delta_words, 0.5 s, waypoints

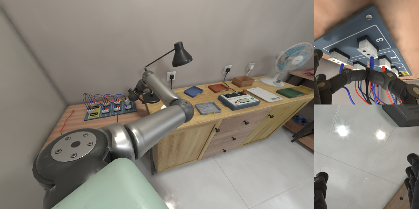R 480 557 -187, 0 100 0, -71 0 71, 126, tips 0 -75 145, 23 74 147, 0 74 147, -23 74 147. L -225 486 641, -60 77 24, -36 1 -93, 1, tips 0 12 129, 23 -78 145, 0 -7 131, -23 -78 145. Base. Head 45 38. Camera 552, 0 62 79, 100 0 0

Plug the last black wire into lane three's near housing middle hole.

R right 0 tipaway 0 L left 2 tipaway 0 close 1t500493496i500502501m500513491r500500500 B500500500
